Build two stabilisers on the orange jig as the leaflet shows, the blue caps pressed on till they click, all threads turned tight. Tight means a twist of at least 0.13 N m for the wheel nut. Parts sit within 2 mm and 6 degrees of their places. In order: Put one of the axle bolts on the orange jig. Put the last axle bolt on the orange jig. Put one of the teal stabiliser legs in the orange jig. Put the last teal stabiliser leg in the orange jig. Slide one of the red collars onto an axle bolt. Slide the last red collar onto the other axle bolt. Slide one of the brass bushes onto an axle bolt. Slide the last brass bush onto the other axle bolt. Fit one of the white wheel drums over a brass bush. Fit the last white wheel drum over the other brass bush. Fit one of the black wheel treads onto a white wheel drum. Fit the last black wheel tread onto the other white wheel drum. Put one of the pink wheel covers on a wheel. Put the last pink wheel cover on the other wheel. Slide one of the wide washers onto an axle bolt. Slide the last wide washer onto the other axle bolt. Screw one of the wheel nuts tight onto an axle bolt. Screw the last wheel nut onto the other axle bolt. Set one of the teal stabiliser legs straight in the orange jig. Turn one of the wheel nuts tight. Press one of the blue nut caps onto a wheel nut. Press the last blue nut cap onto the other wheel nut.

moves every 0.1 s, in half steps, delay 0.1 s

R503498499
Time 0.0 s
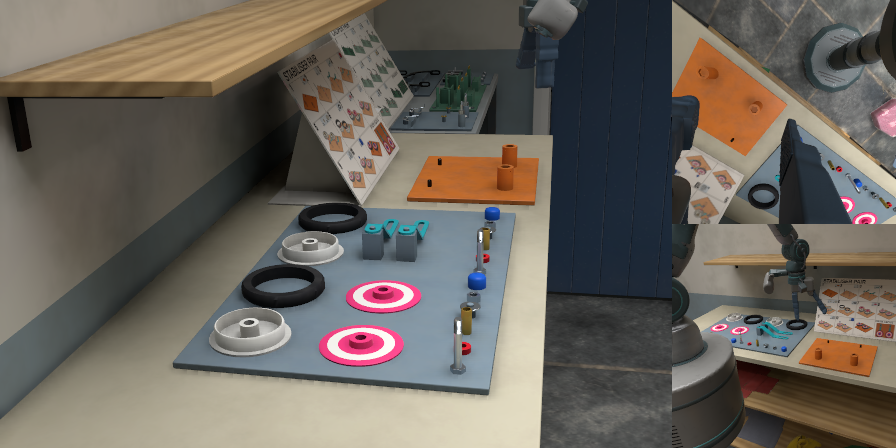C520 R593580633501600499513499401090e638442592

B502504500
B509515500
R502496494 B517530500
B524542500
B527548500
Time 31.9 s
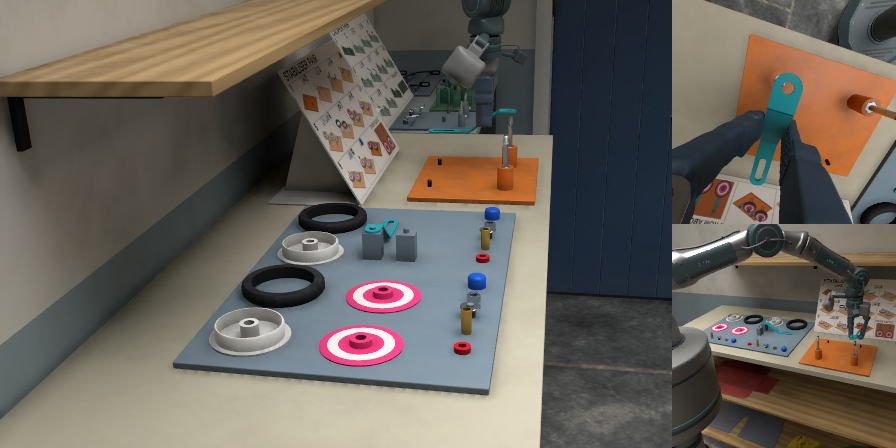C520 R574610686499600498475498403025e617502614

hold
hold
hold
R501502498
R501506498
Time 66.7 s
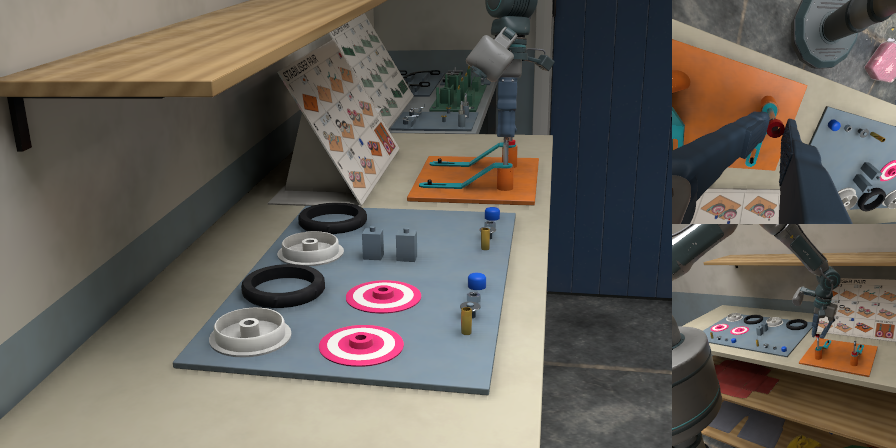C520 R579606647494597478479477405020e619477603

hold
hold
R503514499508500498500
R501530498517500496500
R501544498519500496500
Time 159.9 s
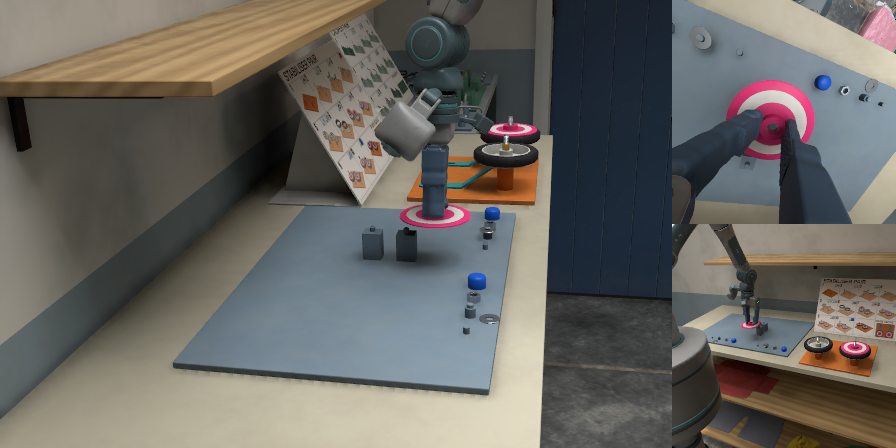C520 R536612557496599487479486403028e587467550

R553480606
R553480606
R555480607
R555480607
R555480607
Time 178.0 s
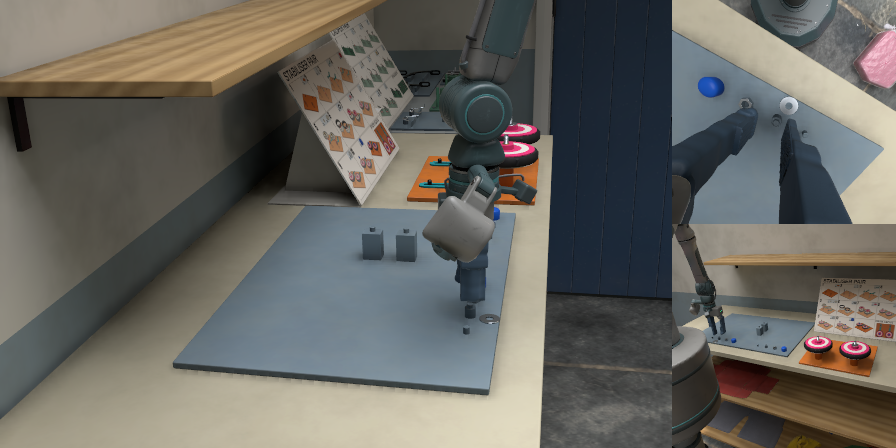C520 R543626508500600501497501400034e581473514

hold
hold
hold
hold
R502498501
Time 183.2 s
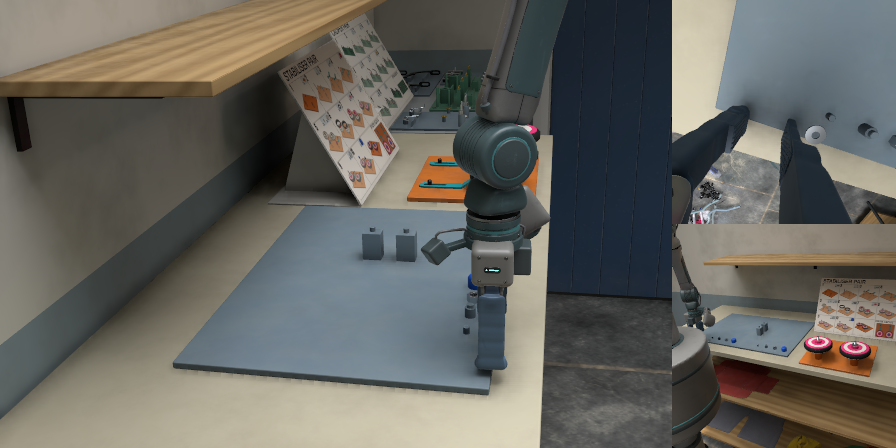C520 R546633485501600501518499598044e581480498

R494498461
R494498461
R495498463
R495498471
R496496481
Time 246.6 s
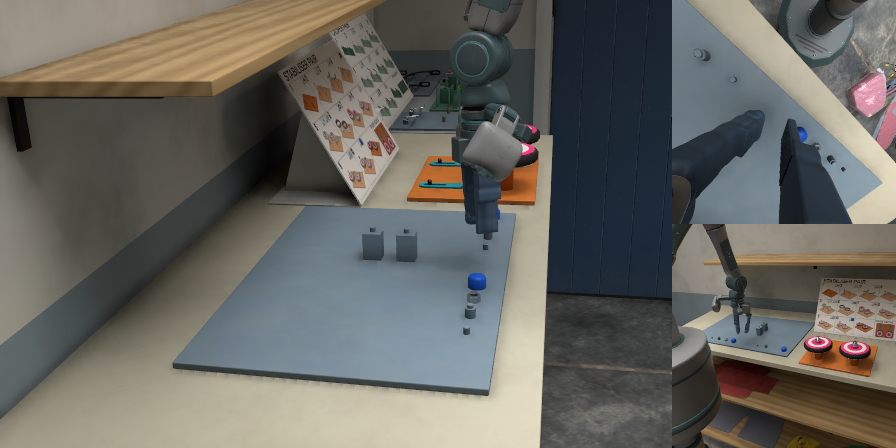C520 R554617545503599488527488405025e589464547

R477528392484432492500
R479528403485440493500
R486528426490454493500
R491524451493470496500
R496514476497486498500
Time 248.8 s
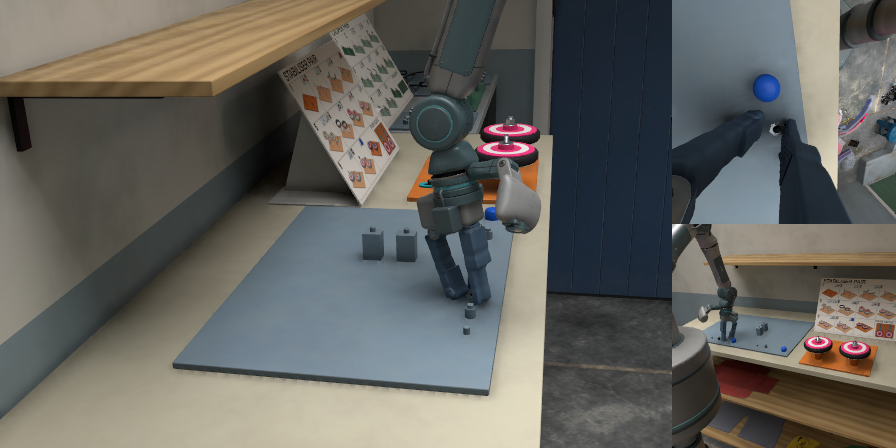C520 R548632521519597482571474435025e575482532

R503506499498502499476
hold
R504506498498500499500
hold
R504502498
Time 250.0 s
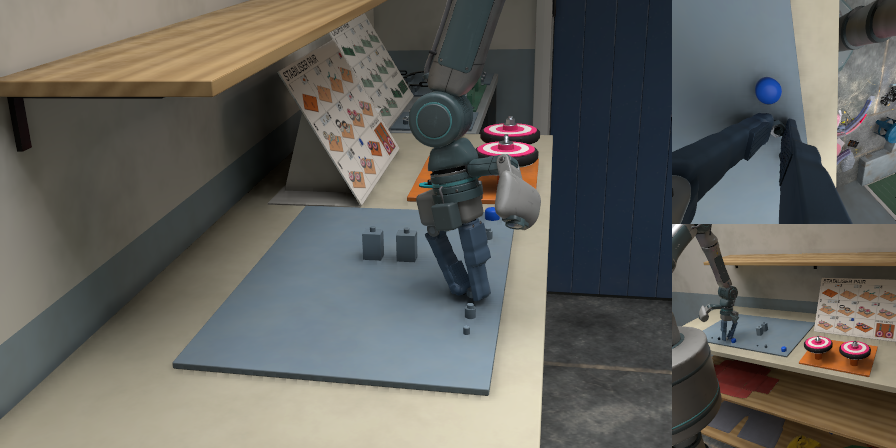C520 R548631522519596482572474435015e576480533

R531450603500478500500
R532458609501476498500
R533464612501476498500
R533468612502476497500
R534470613501476498500
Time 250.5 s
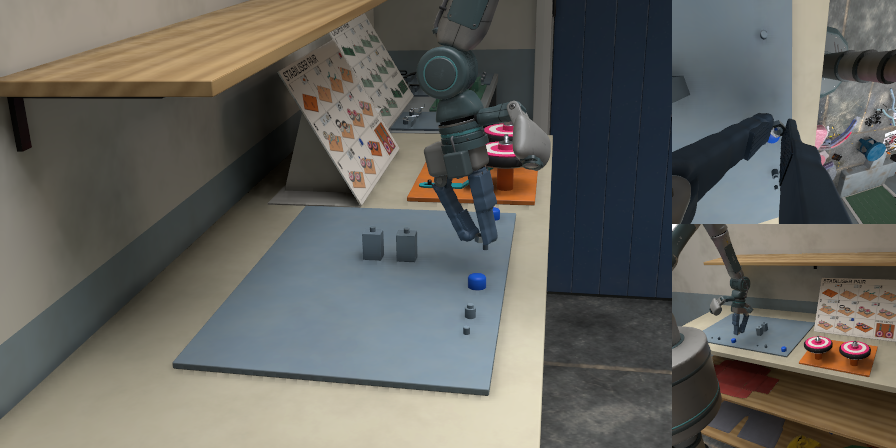C520 R555618546521596484582473449015e584471547

R534472613501474498500
R534474613501474498500
R533474614503474499500
R533476614503476499500
R533476614503476499500
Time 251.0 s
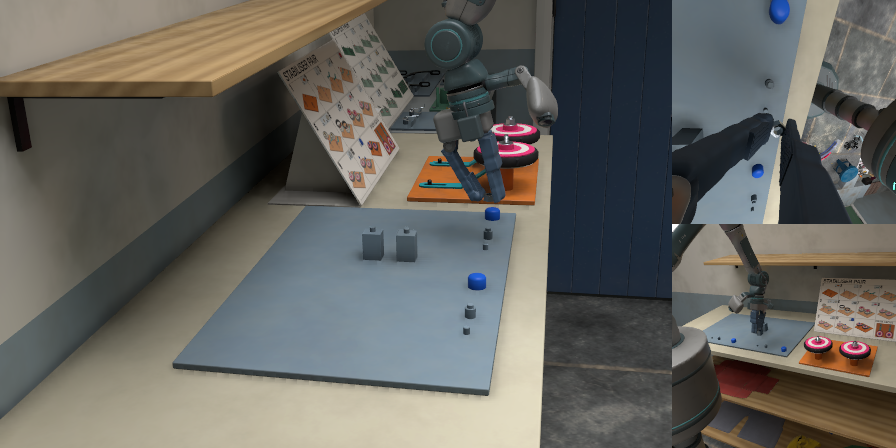C520 R563612575525596488591473468015e591468562

R533478614502476497500
R532480616504474498500
R532482616503474499500
R533482614503474499500
R533482614501476498500
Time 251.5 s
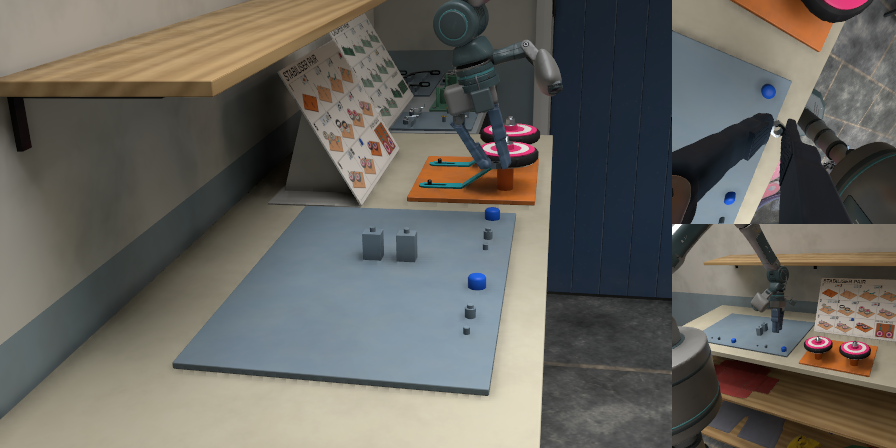C520 R569607601527596493595472486015e599468575

R532484616503476499500
R532486616503474499500
R533488614503474499500
R532490609503476499500
R528494601503478499500
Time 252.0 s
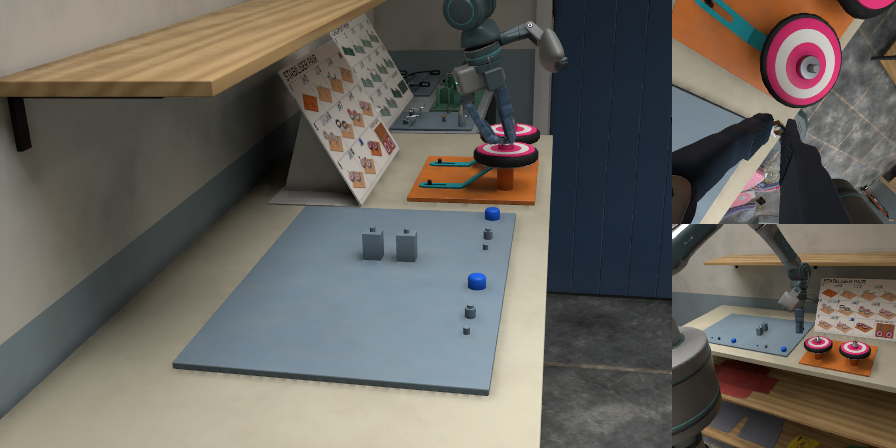C520 R578604632528596499596472509015e606471587

R521500578503484499500
R516506553503488499500
R509504527
hold
hold
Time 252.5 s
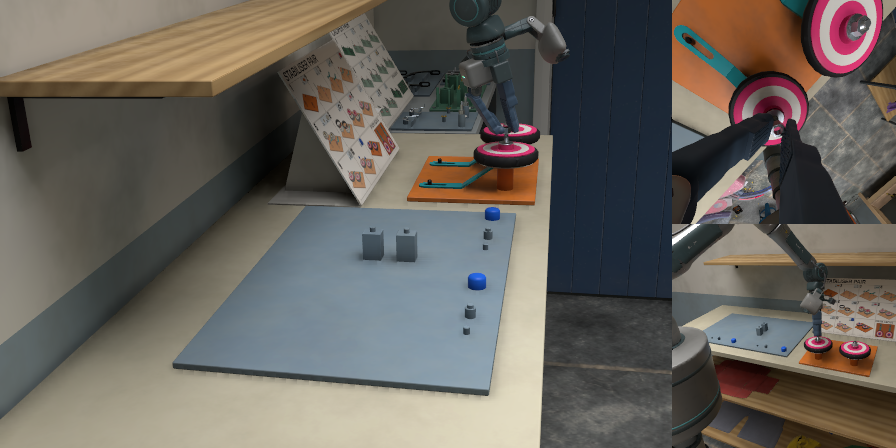C520 R582605650528596503594472521015e609477595

hold
hold
R501502498
R502506497
R504508498
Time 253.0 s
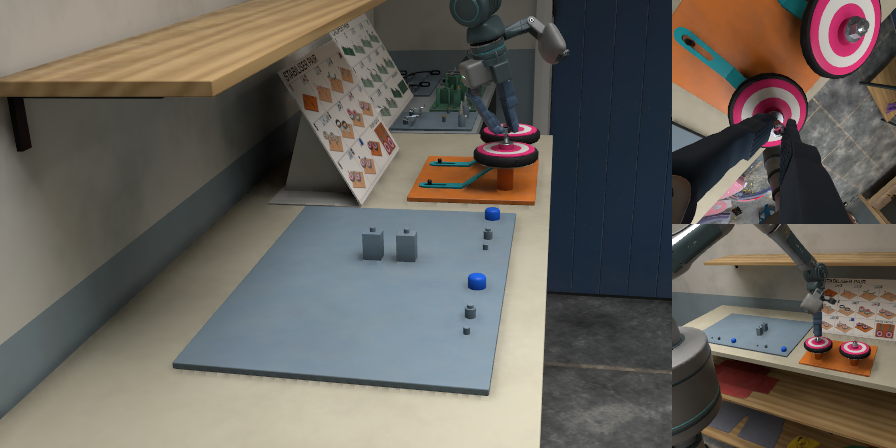C520 R582605650528596504594472521015e609477595

R504506498
hold
R501500498
hold
hold
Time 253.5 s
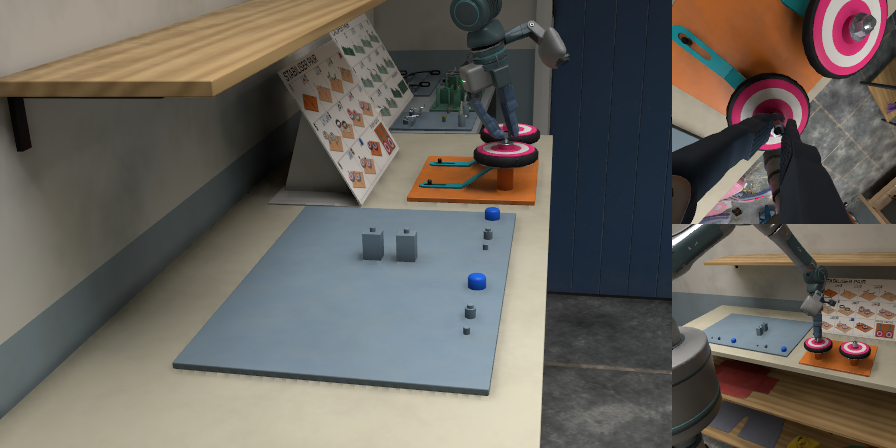C520 R582607650528596504594472521015e609478595

hold
hold
hold
R504496498
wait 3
R502502497498500503500
R501506498498500506500
R503506499
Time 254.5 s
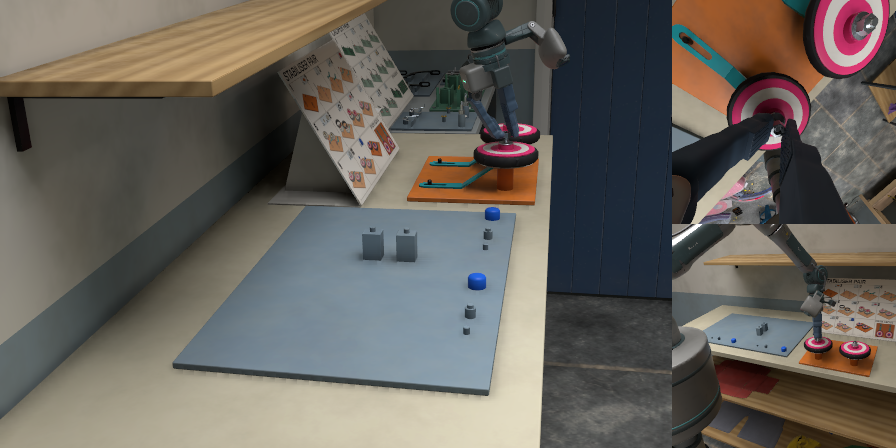C520 R582607650527596503594473521015e609478595

R503502499501504503500
R503500495500528500500
R503498492500556500500
R501498491500586500500
R500498488500606500500
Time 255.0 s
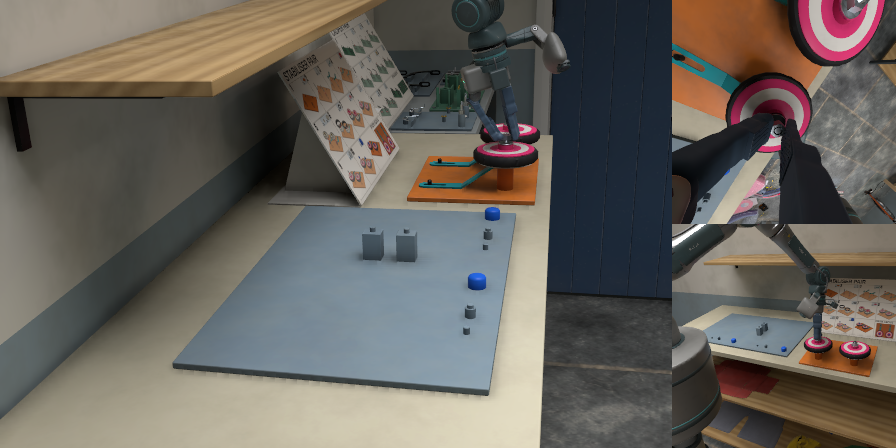C520 R582608650526597499596474503015e609479597

R498498489500618500500
R497498491500614500500
R497498493499588502500
R499498494501560503500
R500498496502544501500
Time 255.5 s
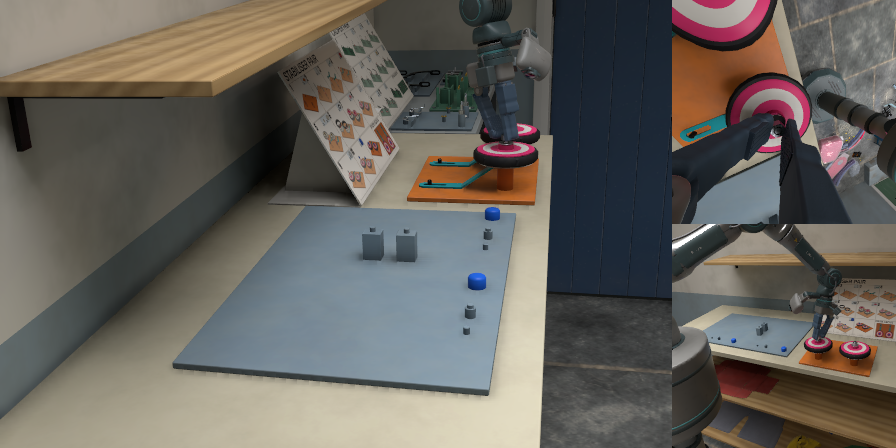C520 R581608648515596477559473424015e613483602

R499498497500540500500
R499498497500538500500
R499498497500544500500
R497498498502570501500
R494498498500598500500
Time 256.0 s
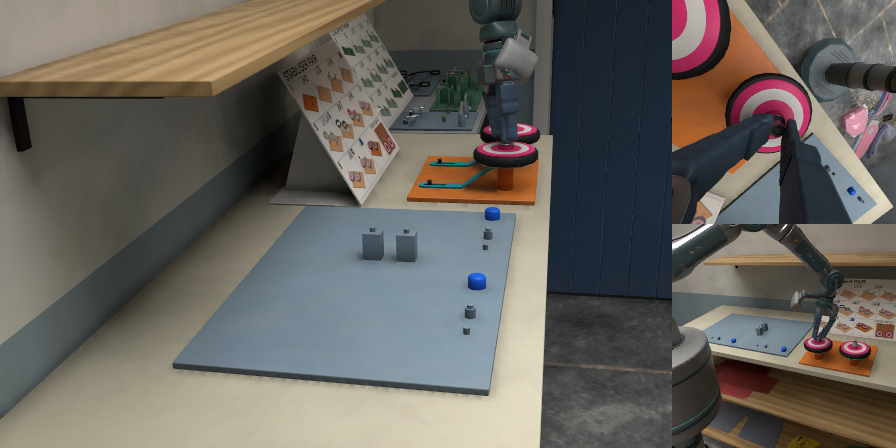C520 R580608647506596474526473407015e616483604

R493498500500614500500
R493500503500618500500
R493500503502620501500
R494500506502620501500
R496500507500618500500
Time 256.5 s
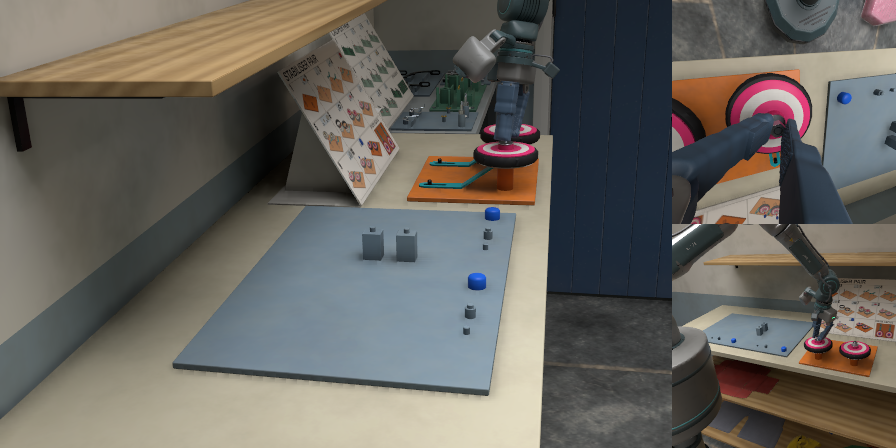C520 R577608648482596481436474428015e622477604

R499500509500618500500
R502498508501618498500
R503498507501618498500
R505498508500606500500
R506498506500594500500
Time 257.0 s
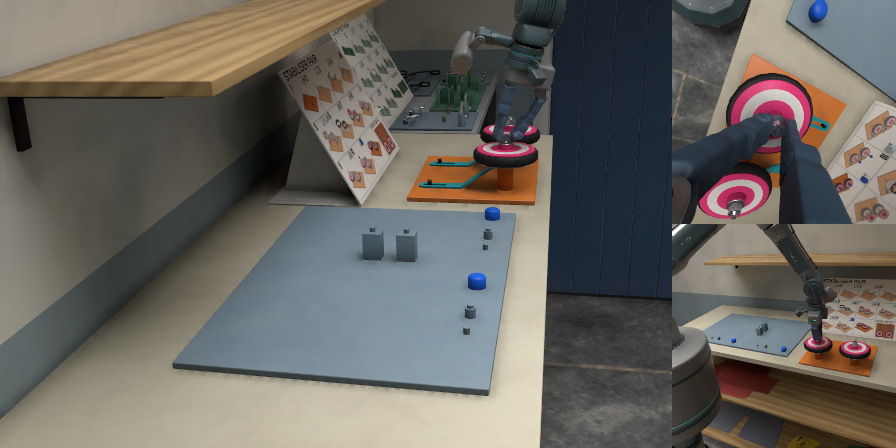C520 R577608651475597505405475517015e623470599

R507498504500584500500
R505498503500576500500
R506498502500570500500
R506498502500570500500
R506498502500570500500
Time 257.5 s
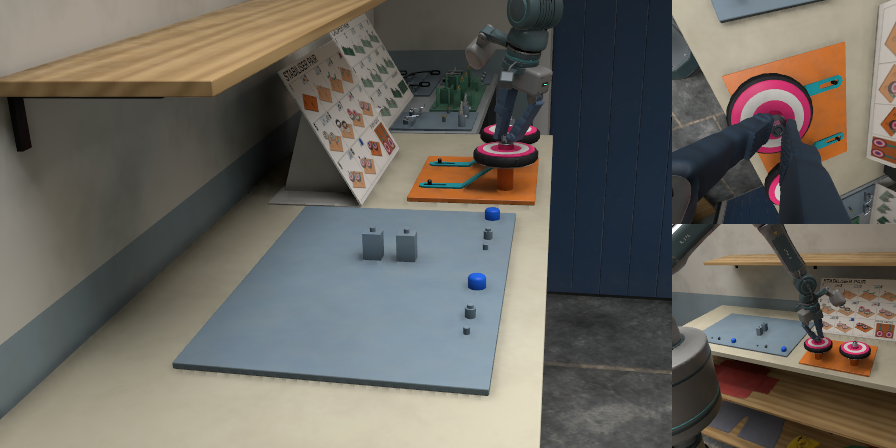C520 R578608652484597519437475573015e620467595

R507498500500570500500
R507498500498570499500
R507498500500562500500
R506498499500550500500
R506498499499532502500
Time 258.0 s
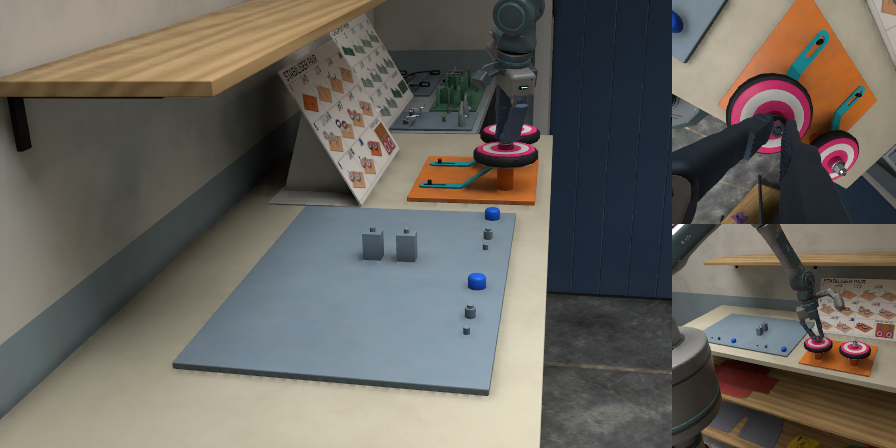C520 R579608653498597525486475596015e616468593

hold
hold
hold
R501498498500500500510
R501498498500500500509
hold
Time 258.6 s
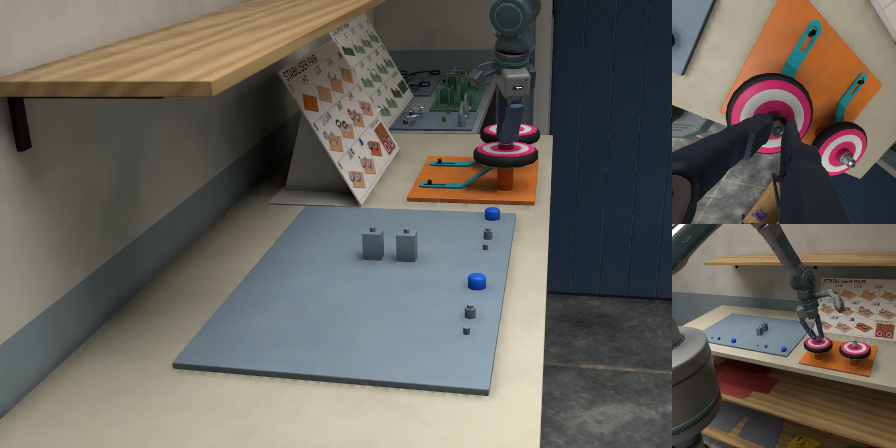C520 R580608653500597524495476597015e615468593

hold
hold
hold
R501496498502490501500
R498494499502462501500
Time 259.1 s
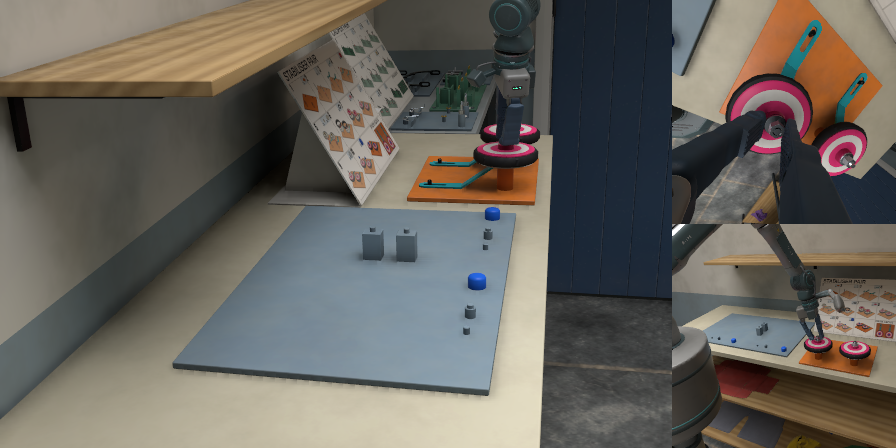C520 R580609653500597524495476597024e615469593

R496494500500438500500
R496494500500428500500
R495498497500430500500
R496498495502430501500
R497498493502430501500
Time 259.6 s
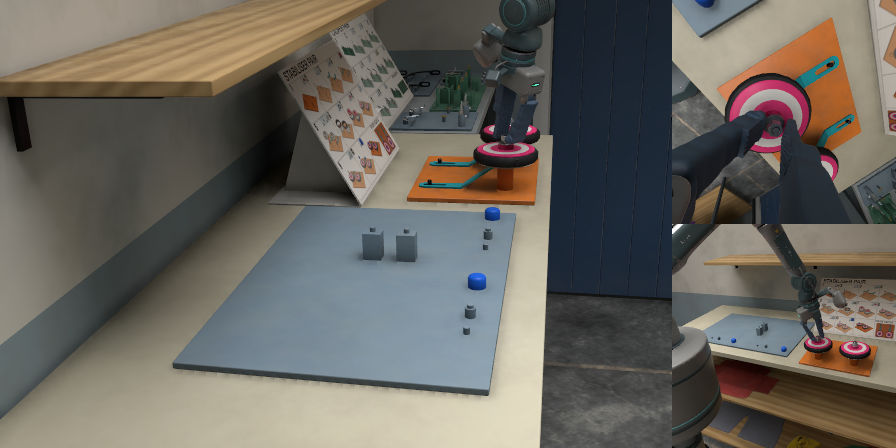C520 R578608653488597521447476581024e618467594

R497496493500428500500
R497496491500426500500
R497498491500422500500
R499498490500410500500
R500498488500396500500
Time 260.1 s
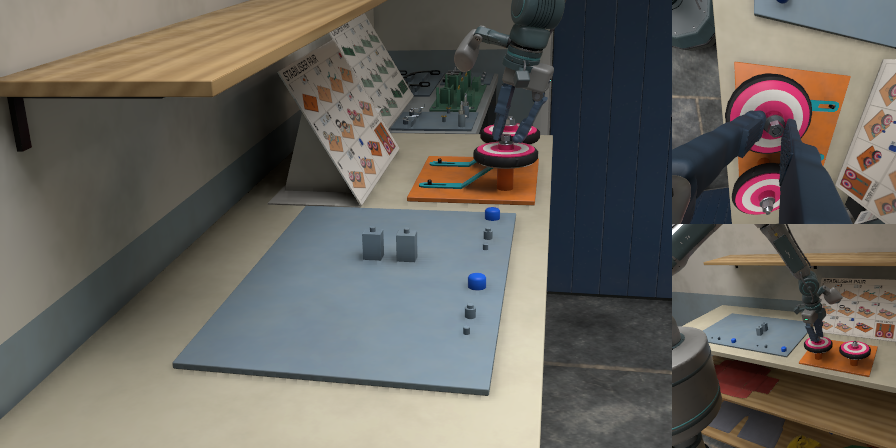C520 R577608651478597511412475540024e622468597

R501496487499384502500
R503498485499376502500
R507498485499372502500
R510498488500372500500
R512496489500374500500
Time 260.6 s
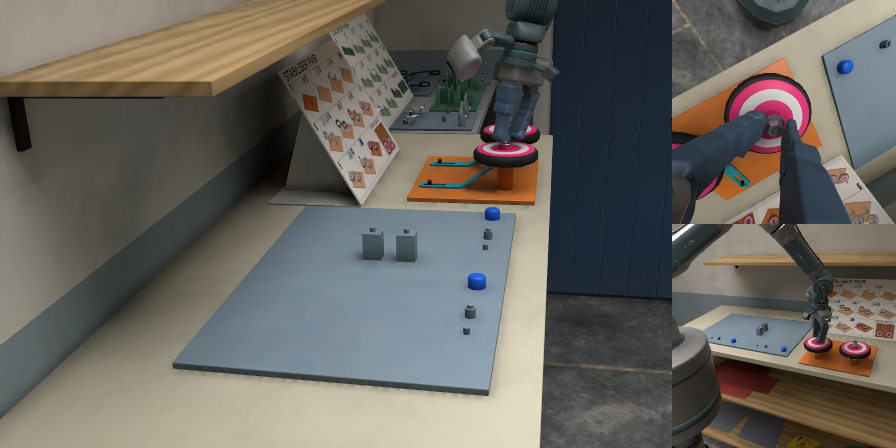C520 R577608648478597487418474448024e623474602

R514496490500374500500
R516498494498372499500
R517498496498372499500
R516498498500372500500
R514496500500374500500
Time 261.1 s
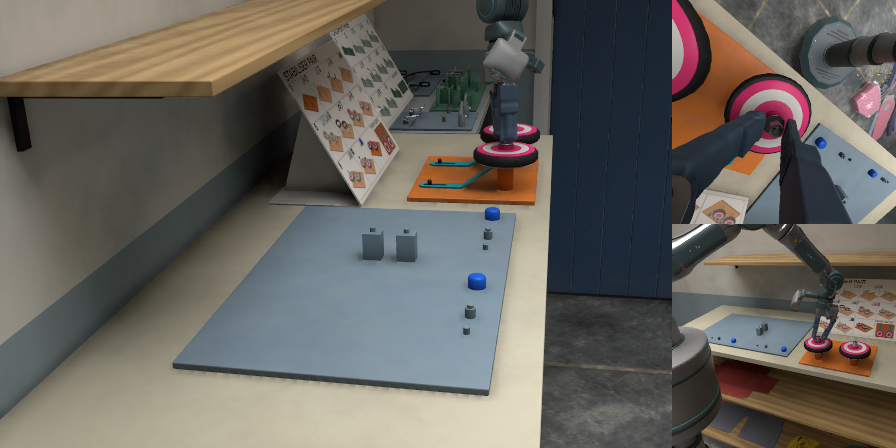C520 R580608647504596474521473406024e617481604

R514496504500374500500
R512496508501374498500
R510498511501372498500
R505496510500372500500
R502498511500378500500
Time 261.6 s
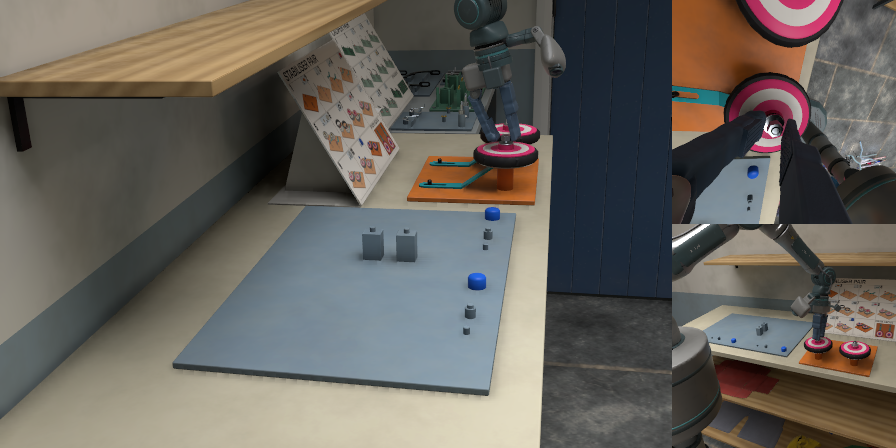C520 R583608649525597491594474477024e611481600

R501496510500388500500
R498496506502410501500
R498496503502436501476
R497498501502466501500
hold
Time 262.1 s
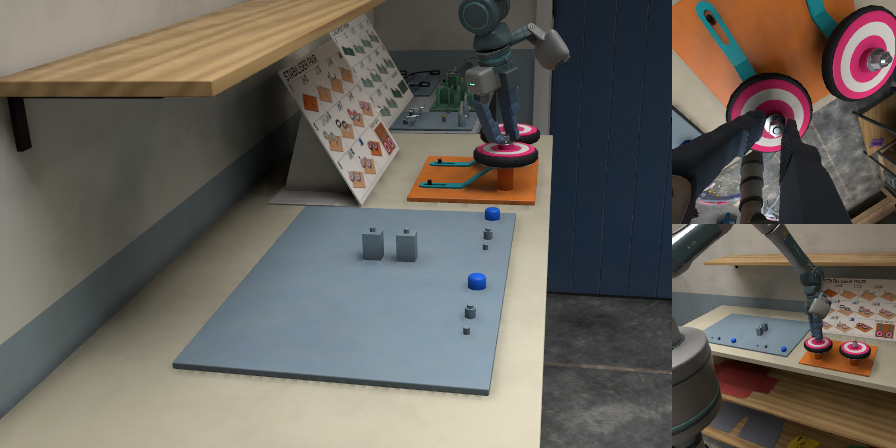C520 R582608651523597511583475551024e610476595

R501498498
hold
R501496498500500500500
R502496497500502500500
R503496495500524500500
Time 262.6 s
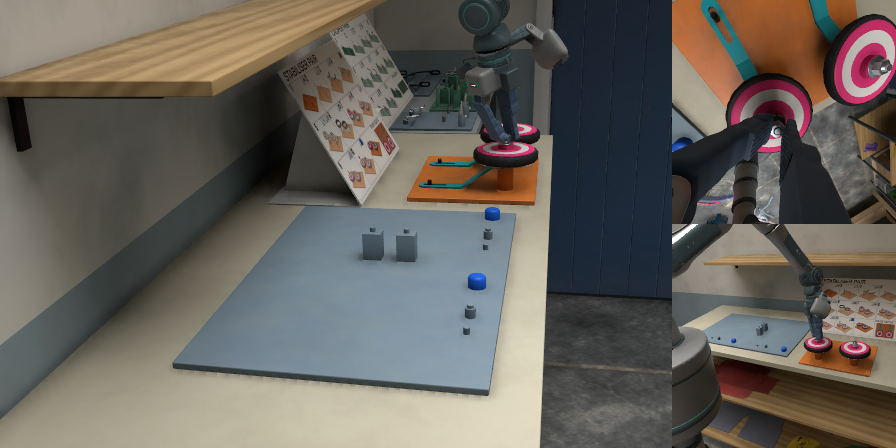C520 R582608651523597511581475552015e609475594

R503496492499554502500
R504498491499588502500
R503498488500612500500
R501496487500624500500
R500496488500626500500
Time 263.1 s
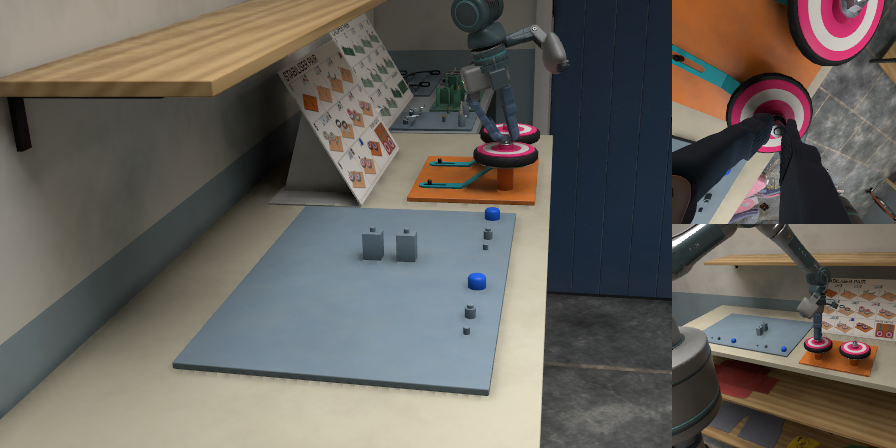C520 R582608649526596495596473492015e609480597

R498498489502626501500
R497498491502628501500
R493498493502628501500
R493498496501628503500
R492498497502626501500
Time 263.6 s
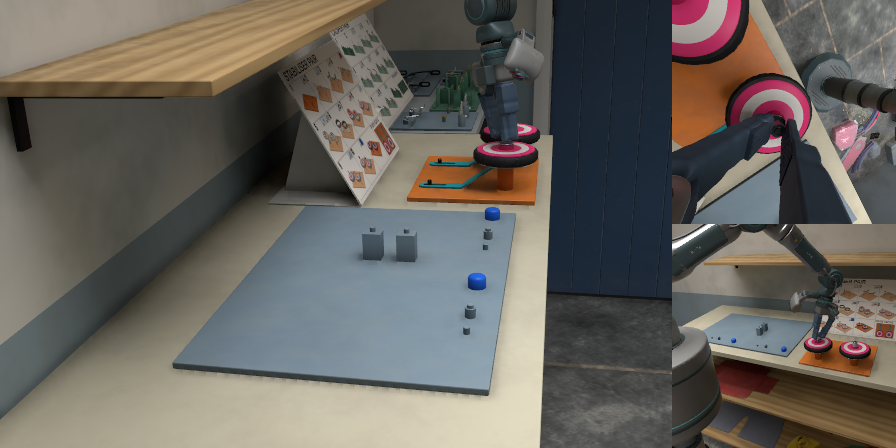C520 R581608647512596476545473415015e614483603

R493498500502628501500
R492498502502628501500
R494498506502628501500
R496498507500626500500
R497498508500626500500
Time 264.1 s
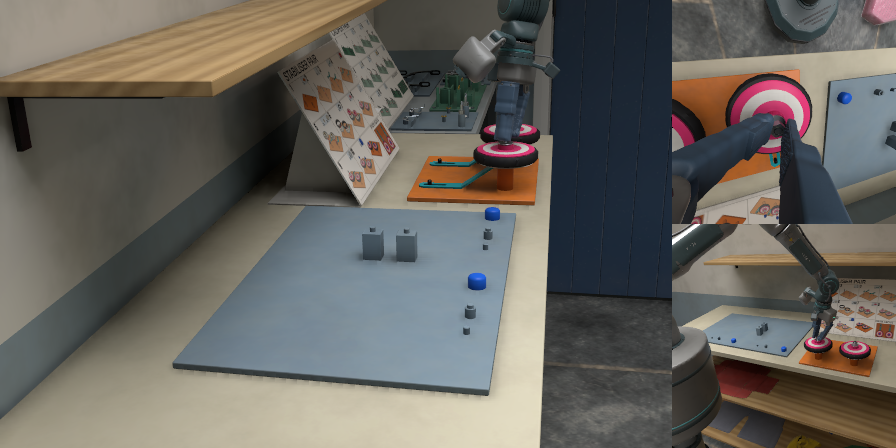C520 R578608648484596479444474422015e622477604

R499498509501628498500
R502498508501626498500
R503498507501616498500
R506498506500602500500
R506498506500592500500
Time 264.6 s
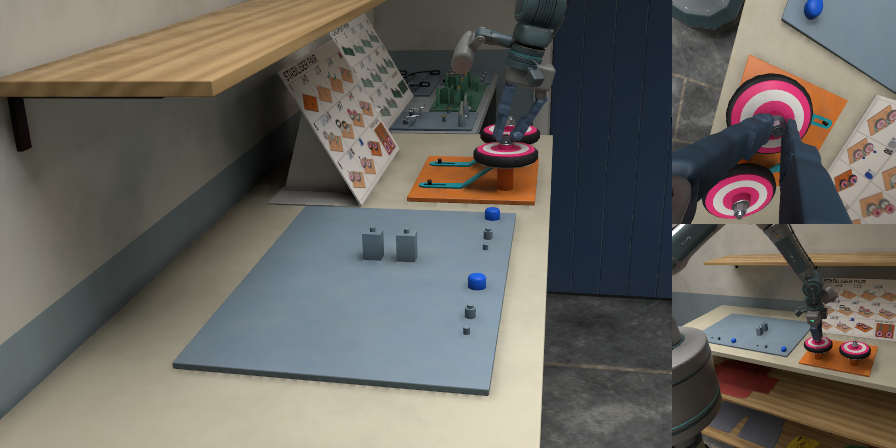C520 R577608651475597506406475521015e623469599

R507498504500582500500
R505498503498574499500
R506498502500570500500
R506498502500570500500
R507498500500570500500
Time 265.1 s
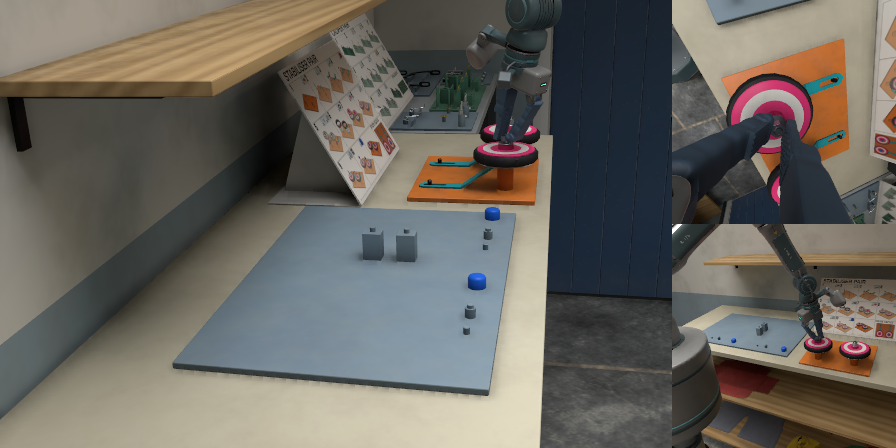C520 R578608652484597519435475572015e620467595

R507498500498570499500
R507498500500568500500
R507498500500560500500
R506496499500546500500
R504496498499526502500
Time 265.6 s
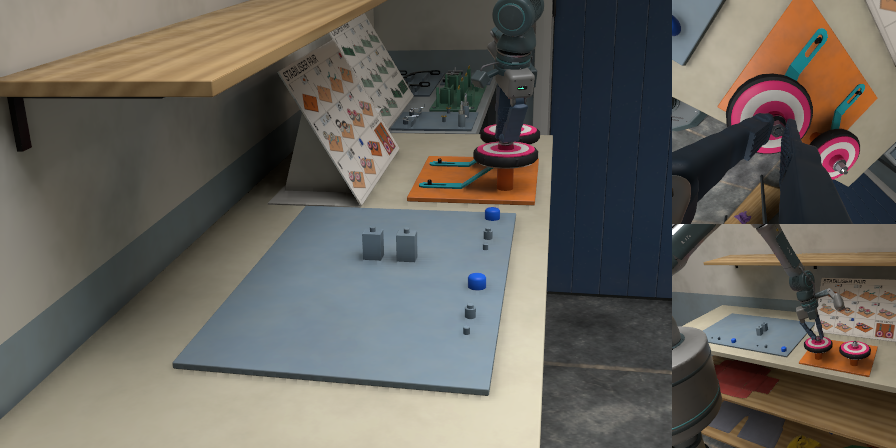C520 R579608652497597525484475596015e615468593

hold
hold
R501496498500500500500
R501496498500500500510
R501496498500500500509
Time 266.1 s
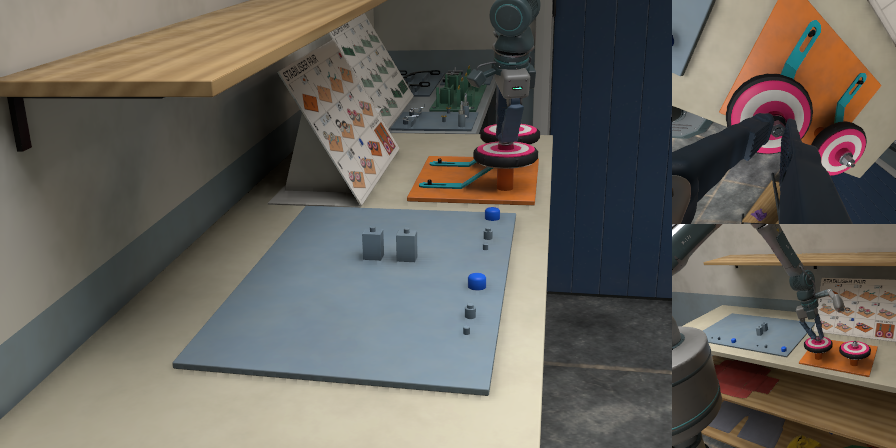C520 R580608653500597525495475597015e615468592

hold
hold
R504498498
R501498498500480500500
R497498501500450500500
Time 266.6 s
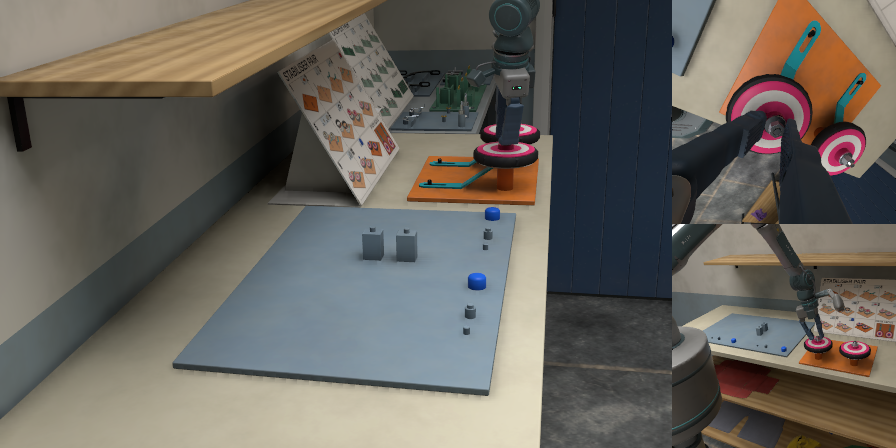C520 R579608653500597525495475597024e615468592

R496498500500432500500
R496498500500428500500
R498498496500430500500
R496498495500430500500
R497496493501430503500
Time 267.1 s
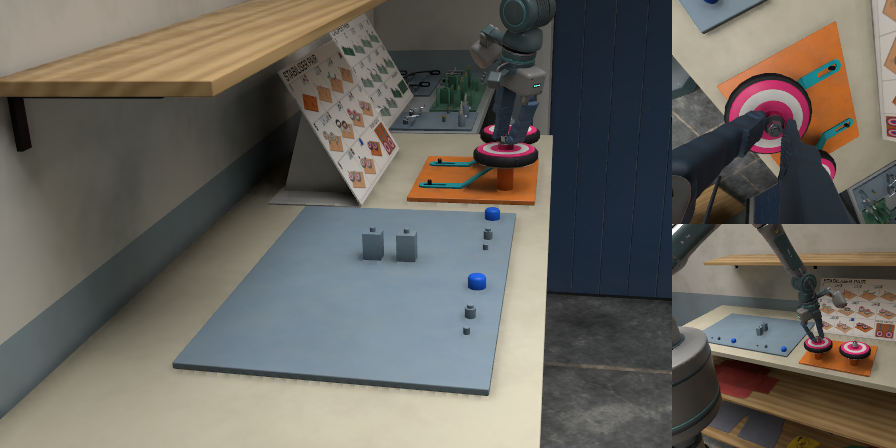C520 R578609653488597521448476582024e618468594

R497496493499428502500
R498496492500426500500
R498498489500416500500
R497498486500404500500
R499498487499392502500
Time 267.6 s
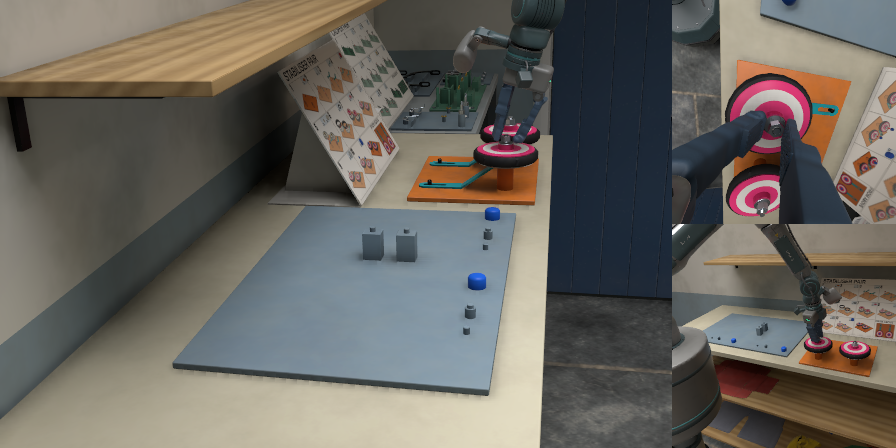C520 R577609651477597507407476527024e622468597

R501496487499380502500
R505498484499374502500
R509498487500372500500
R513498487500372500500
R514496490500372500500
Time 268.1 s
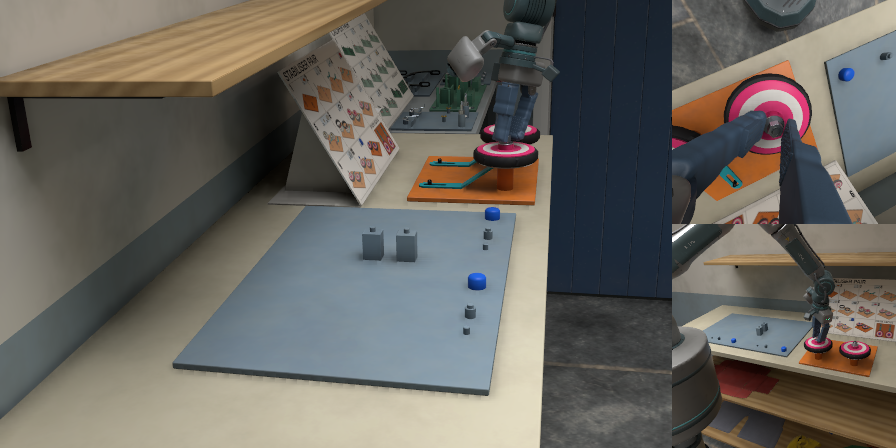C520 R577609648481597483430475433024e622475603

R515496491500372500500
R515496495500372500500
R515498495498374499500
R514498500498374499500
R515498503498374499500
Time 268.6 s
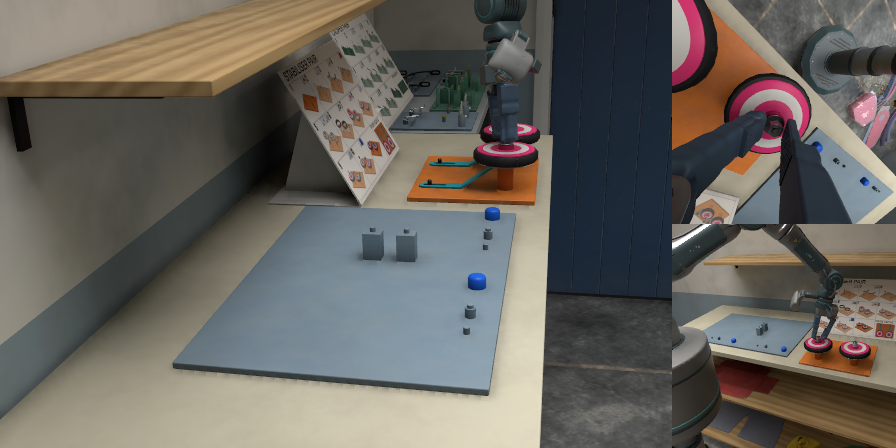C520 R580608647506596474529474408024e617482604

R513496506500372500500
R511496509500372500500
R508496510500372500500
R505498510501376498500
R502498511502382501500
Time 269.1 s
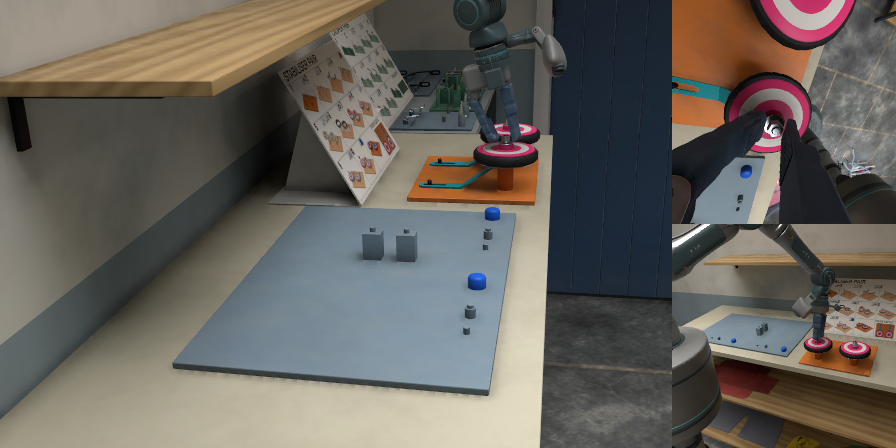C520 R583608649524597490593474475024e610481599

R499498509502396501500
R498496506502420501500
R497496501502448501476
R497496501502476501500
hold
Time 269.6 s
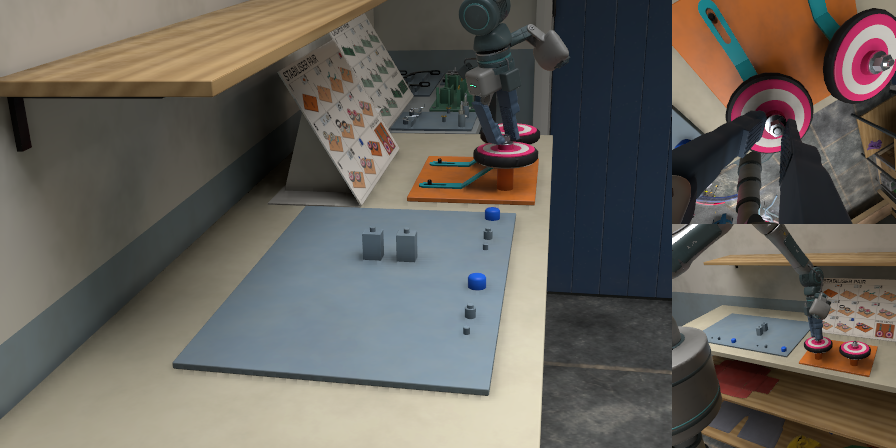C520 R582608651522597511582475552021e610476595

R501498498500500500500
hold
hold
R502498497500510500500
R503498495500536500500
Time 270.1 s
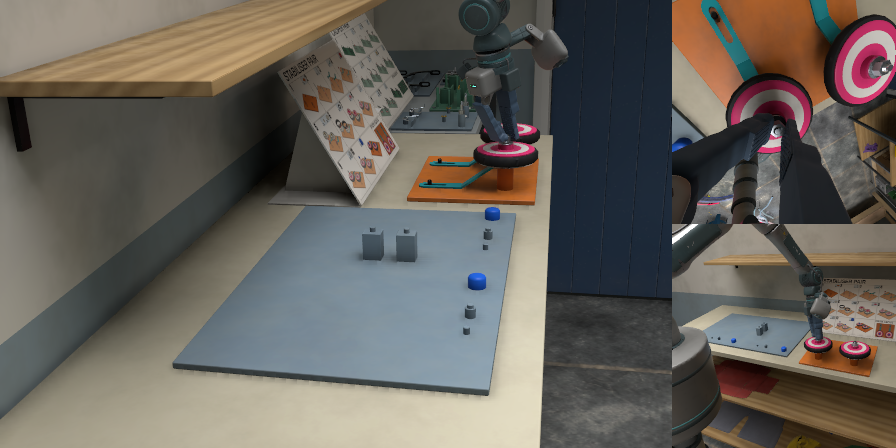C520 R582608651523597512581475552015e609475594

R504498491500568500500
R505498489499598502500
R503498488499618502500
R500498488499626502500
R499498487500628500500
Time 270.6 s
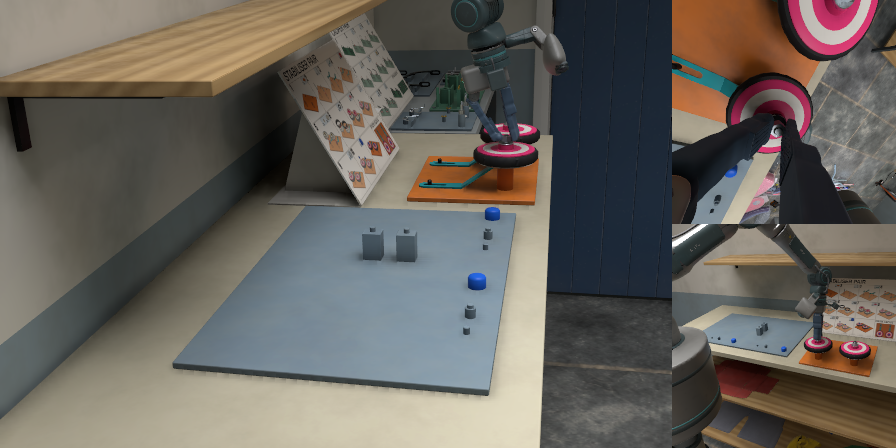C520 R582608649526596493595474484015e609480598

R498498489502628501500
R495498492502628501500
R494498494502626501500
R492498497500626500500
R491498499502628501500
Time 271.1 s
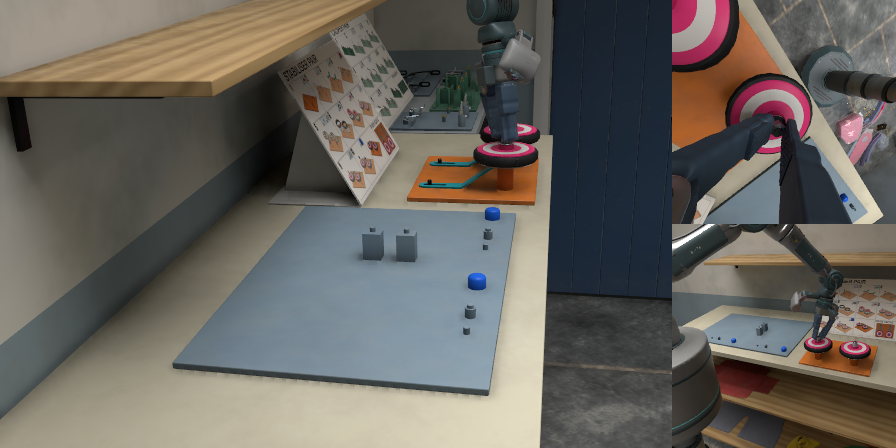C520 R580608647507596474528473408014e615483604

R492498502502628501500
R493498503502628501500
R495498504502628501500
R496498507502628501500
R497498508500628500500
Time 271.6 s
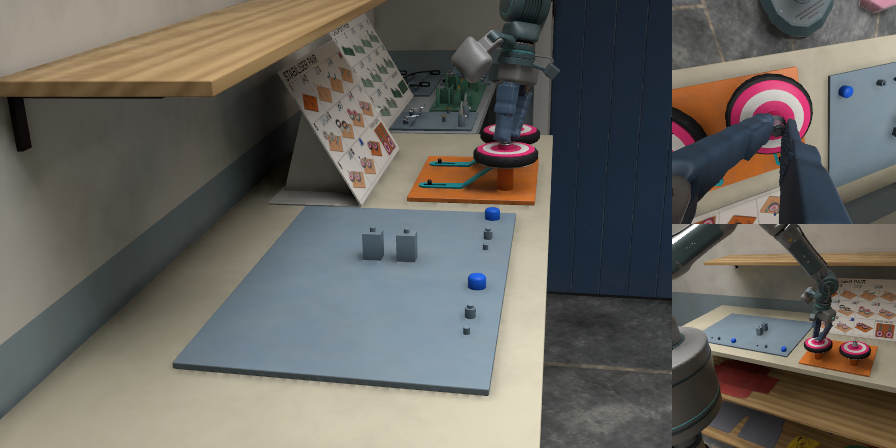C520 R577609648481597483429474434014e622477604

R501498510500628500500
R502498508501622498500
R505498508501610498500
R506498506498598499500
R507498504500588500500
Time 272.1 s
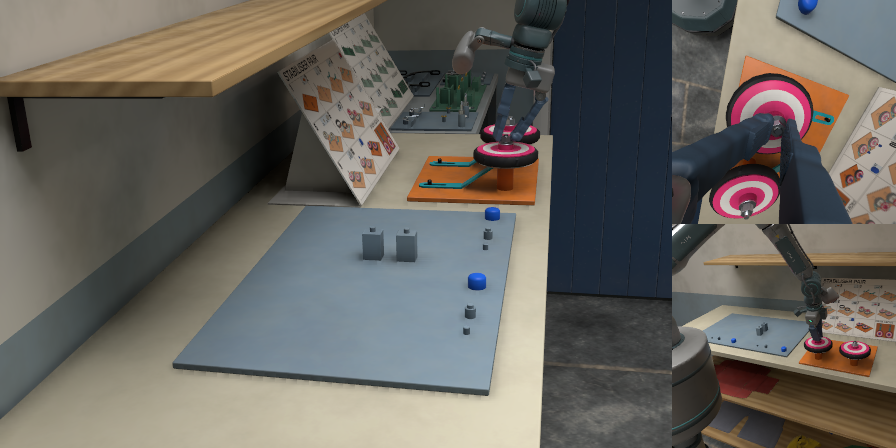C520 R577609651476597508407475527014e623469599

R505498503500578500500
R506498502500570500500
R506498502498568499500
R506498502498568499500
R507498500500568500500
